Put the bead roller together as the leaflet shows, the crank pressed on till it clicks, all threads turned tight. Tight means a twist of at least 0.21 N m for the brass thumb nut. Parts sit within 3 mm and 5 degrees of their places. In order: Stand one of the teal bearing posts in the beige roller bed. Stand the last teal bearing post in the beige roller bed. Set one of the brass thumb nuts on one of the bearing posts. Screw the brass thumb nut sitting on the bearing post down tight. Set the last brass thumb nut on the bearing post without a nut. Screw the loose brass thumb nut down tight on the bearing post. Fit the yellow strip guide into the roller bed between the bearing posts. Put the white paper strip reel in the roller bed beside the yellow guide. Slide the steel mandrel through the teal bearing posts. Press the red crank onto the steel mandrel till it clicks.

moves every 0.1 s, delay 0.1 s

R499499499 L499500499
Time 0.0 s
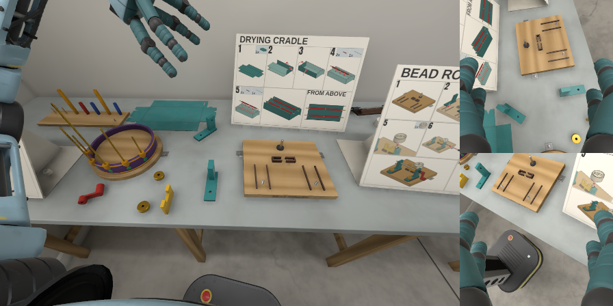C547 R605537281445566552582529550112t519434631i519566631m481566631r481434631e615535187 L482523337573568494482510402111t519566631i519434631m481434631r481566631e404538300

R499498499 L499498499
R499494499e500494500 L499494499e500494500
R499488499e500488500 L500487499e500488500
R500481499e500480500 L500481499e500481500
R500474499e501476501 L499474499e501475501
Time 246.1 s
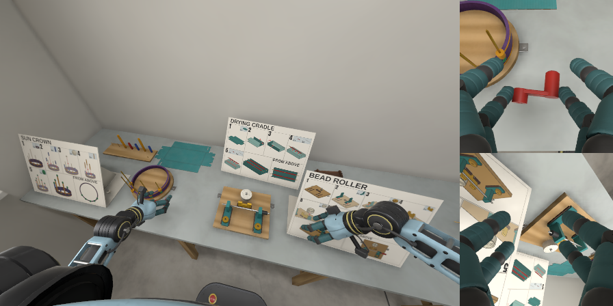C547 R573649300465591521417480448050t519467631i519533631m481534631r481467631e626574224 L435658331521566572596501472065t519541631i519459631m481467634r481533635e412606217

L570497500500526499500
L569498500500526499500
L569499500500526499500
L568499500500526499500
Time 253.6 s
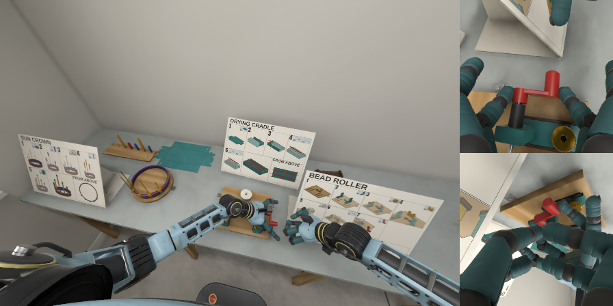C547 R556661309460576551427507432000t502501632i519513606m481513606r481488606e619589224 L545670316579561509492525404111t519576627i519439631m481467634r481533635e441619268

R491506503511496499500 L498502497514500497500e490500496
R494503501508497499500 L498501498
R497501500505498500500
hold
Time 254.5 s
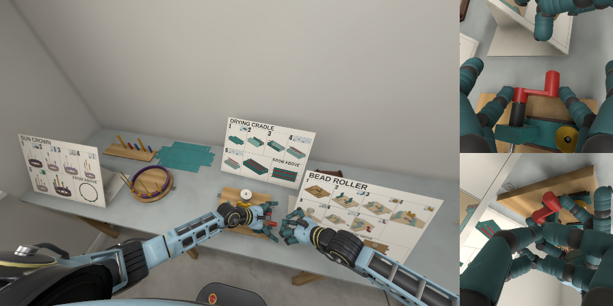C547 R554663310458571557430514430000t502501632i519513606m481513606r481488606e618591223 L544671316580557516492537407111t519576627i519439631m481467635r481533635e438619267

R492510511
R492513514
R491514516
R491514516
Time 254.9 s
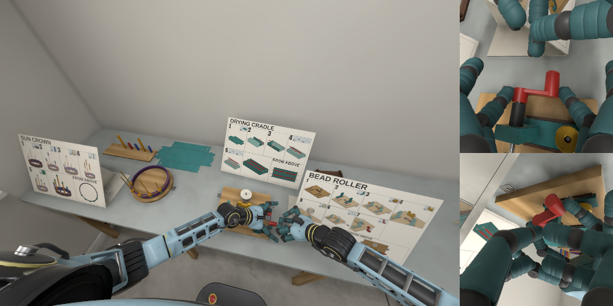C547 R552667315458571557430514430000t502501632i519513606m481513606r481488606e615595227 L544671316580557516492537407111t519576627i519439631m481467635r481533635e438619267

R492512514500501499500
R493510512
R493508509
R494507508
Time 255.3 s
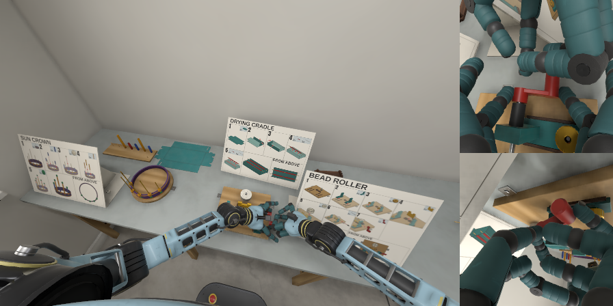C547 R550671319459571557429515431000t502501632i519513606m481513606r481488606e611599230 L544671316580557516492537407111t519576627i519439631m481467635r481533635e438619267

R493504506
R494503504
R493501502
R493500501 L498499499e497499505
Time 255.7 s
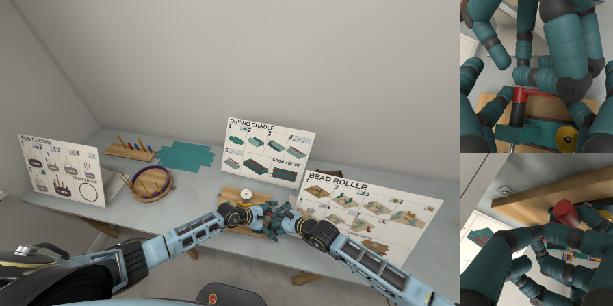C547 R548672321459571557429515431000t502501632i519513606m481513606r481488606e609601232 L544671316580557516492537407111t519576627i519439631m481467635r481533635e438619267

R493499500
R493499501
R492499501
R491499501t499501500
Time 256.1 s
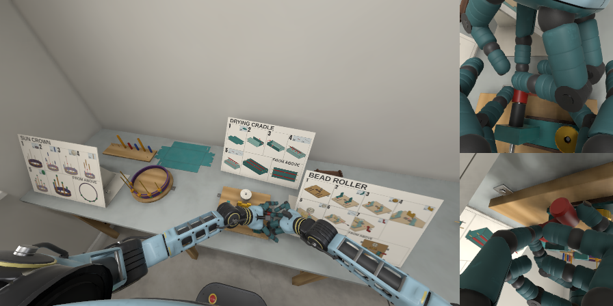C547 R547672321459571557429515431000t502500632i519513606m481513606r481488606e608602232 L544671316580557516492537407111t519576627i519439631m481467635r481533635e437619268

R491499501
hold
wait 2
R496500501t498502498
R500500500t498503498
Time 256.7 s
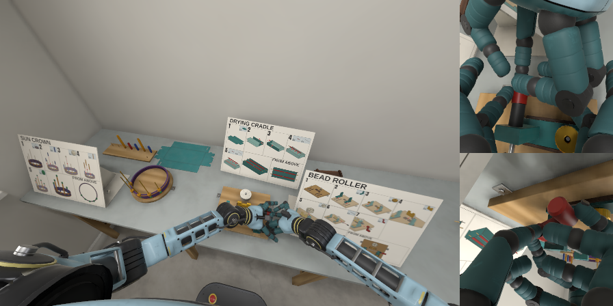C547 R546672321460571557429515431000t502498634i519513606m481513606r481488606e607602232 L544671316580557516492537407111t519576627i519439631m481467635r481532635e436619268

R503499499
R506498497t498503498
R507496495t499503498
R508494492
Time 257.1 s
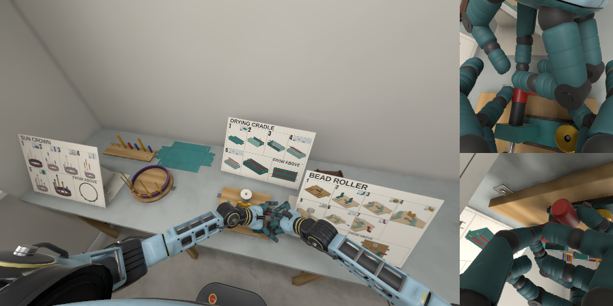C547 R548672321459571557429515431000t501501632i519513606m481513606r481488606e609601231 L544671316580557516492537407111t519576627i519439631m481467635r481532635e438619268

R507491489t500499500e511488495
R506489486e512487493 Le498498505
R507486484t500498501e513486490 L500500499
R507485482 L501500499e499497508
